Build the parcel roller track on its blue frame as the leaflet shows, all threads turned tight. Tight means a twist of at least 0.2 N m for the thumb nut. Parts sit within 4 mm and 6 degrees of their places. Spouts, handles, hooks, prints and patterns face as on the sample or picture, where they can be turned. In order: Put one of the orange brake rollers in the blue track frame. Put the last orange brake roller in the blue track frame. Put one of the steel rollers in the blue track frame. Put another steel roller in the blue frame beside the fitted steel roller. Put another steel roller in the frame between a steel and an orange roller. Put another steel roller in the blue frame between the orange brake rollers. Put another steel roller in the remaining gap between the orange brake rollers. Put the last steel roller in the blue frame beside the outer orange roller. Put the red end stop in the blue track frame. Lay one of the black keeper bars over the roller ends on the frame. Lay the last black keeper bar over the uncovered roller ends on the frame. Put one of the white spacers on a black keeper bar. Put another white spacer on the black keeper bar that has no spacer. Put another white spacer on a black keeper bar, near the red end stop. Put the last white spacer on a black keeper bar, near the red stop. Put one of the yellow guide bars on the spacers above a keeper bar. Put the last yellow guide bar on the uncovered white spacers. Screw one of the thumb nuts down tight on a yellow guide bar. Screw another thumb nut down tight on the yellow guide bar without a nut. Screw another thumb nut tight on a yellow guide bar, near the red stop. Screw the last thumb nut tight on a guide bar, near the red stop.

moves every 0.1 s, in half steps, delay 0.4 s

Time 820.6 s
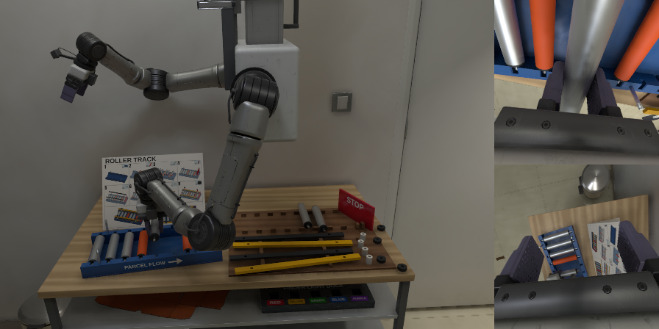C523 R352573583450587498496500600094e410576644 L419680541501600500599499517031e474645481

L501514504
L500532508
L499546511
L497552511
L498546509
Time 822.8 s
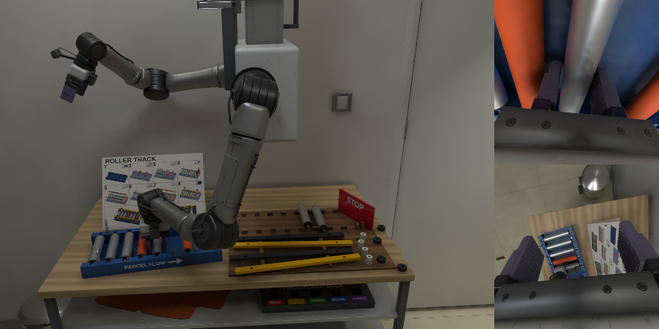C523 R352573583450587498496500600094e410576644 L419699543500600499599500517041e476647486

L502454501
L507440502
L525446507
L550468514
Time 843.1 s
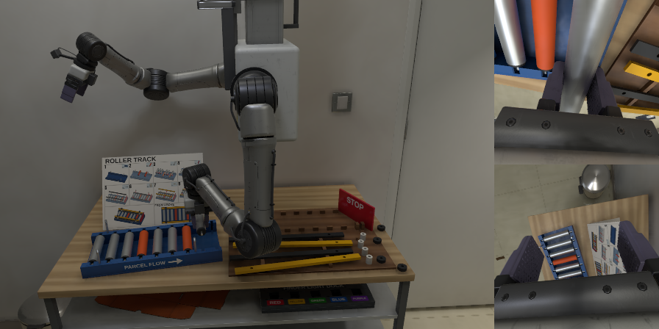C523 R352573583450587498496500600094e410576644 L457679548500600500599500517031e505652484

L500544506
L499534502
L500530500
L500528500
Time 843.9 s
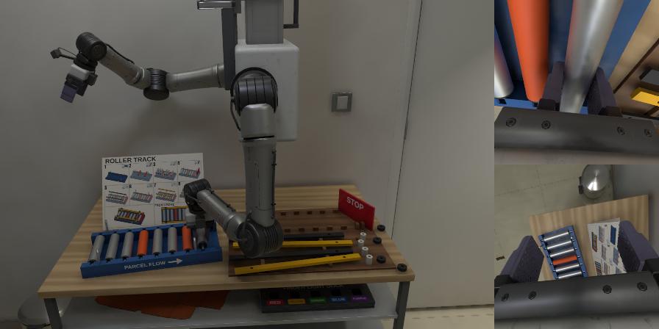C523 R352573583450587498496500600094e410576644 L456695550500600501598500518031e506652485

hold
hold
L499500498500500500510
hold
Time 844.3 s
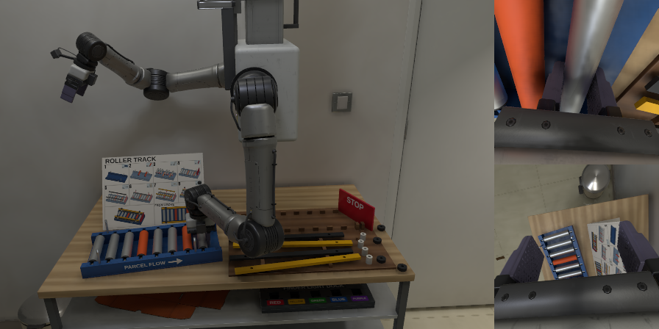C523 R352573583450587498496500600094e410576644 L456699550500600501598500517031e506652486

hold
hold
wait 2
L500490500
L500470500
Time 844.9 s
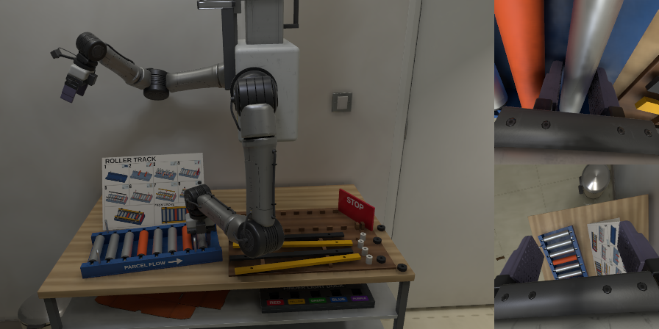C523 R352573583450587498496500600094e410576644 L456699550500600500598500517039e506652485

L504452501
L511438501
L530444504500498500500
L560464505500496500500
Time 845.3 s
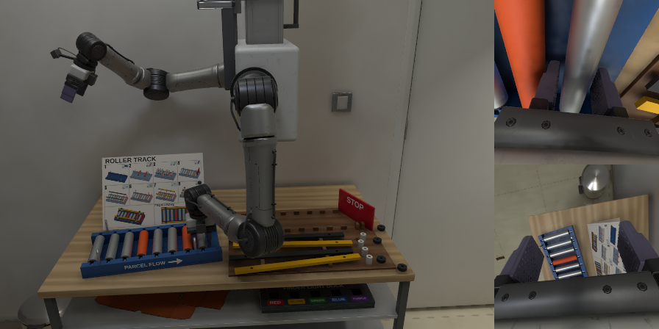C523 R352573583450587498496500600094e410576644 L456698550500600501598500517041e506652485

L587480505500494500500
L604488507500494500500
L609490507500494500500
L611492509499492498500
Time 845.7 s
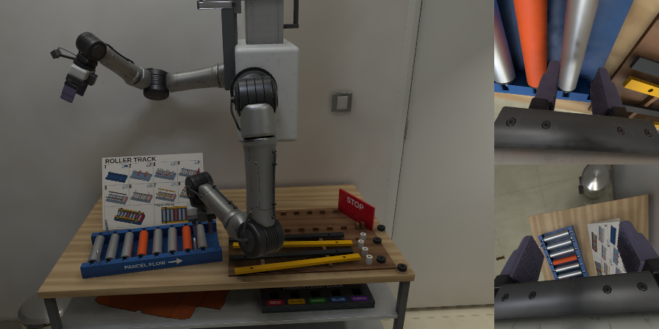C523 R352573583450587498496500600094e410576644 L458688550500600501598500518041e507652485

L611492509499492498490
L611492509500494500500
L609490507500494500500
L611490507500492500500
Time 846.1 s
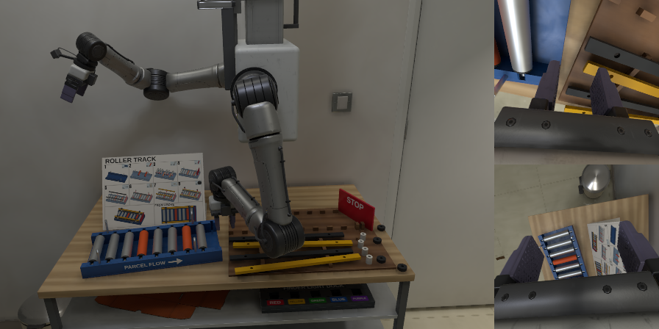C523 R352573583450587498496500600094e410576644 L477683552500600501598500522041e522650482

L611490507500492500500
L611492507500494500500
L611492509500494500500
L609490509499494498500
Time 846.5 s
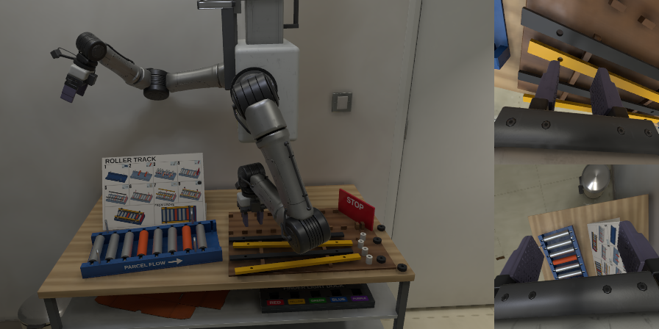C523 R352573583450587498496500600094e410576644 L504681554500600501596500528041e539644480

L609490507499494498500
L609492507500492500500
L611490507500492500500
L613490508500494500500
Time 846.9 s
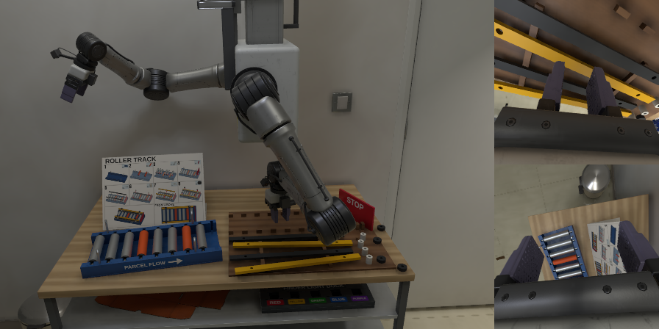C523 R352573583450587498496500600094e410576644 L528679555500600501594500533031e554635477

L611490507500494500500e538464501
L609490507500494500500e533468505
L609490507500492500500e534466509
L611490509499492498500e534466515
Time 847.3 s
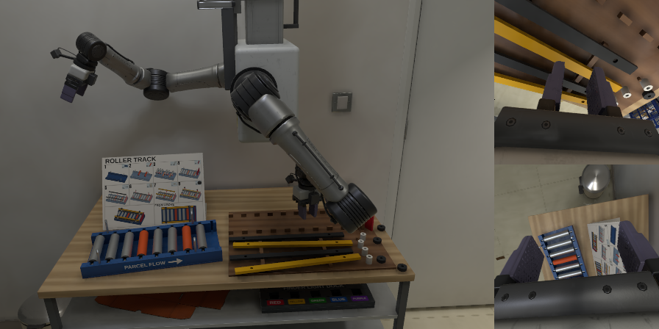C523 R352573583450587498496500600094e410576644 L552677557500600500592500538031e566626476

L607490508501494498500e522482517
L596492507502494499500e510496518
L575494505500496500500e510498518
L547496503
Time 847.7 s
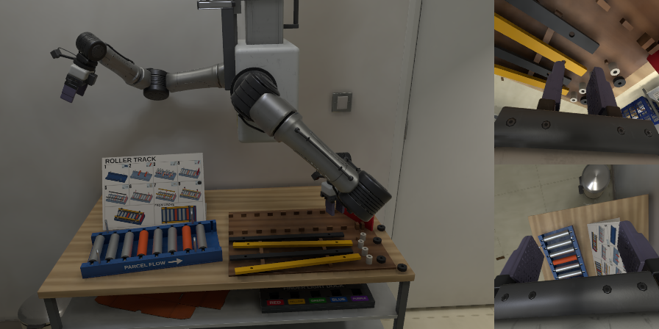C523 R352573583450587498496500600094e410576644 L576675558499600500590501543031e574618477

L525498501499498498500
hold
L502502501
hold
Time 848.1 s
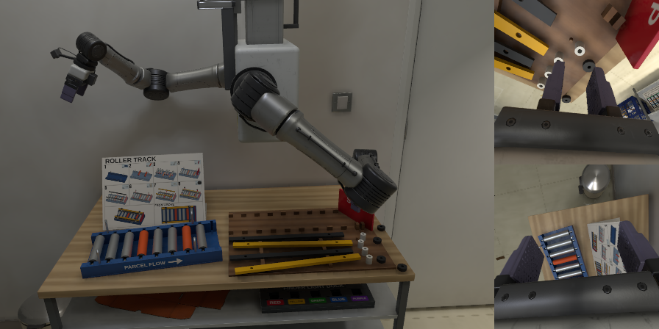C523 R352573583450587498496500600094e410576644 L597673560499600501589500546031e577615481

L500500500
hold
hold
L503502516
